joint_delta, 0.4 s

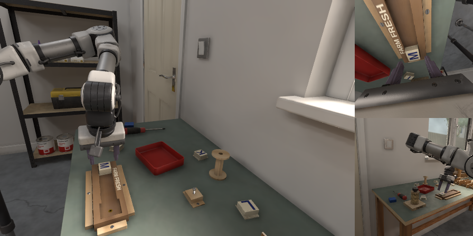R joints -23 108 104 128 79 89 -12, 536 -153 858, 0 37 -93, -100 -1 0, 56. Torso joints 613. Base. Camera 527 -677 1170, 40 85 -34, 91 -41 5

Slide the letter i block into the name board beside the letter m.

R329502461551520508565500
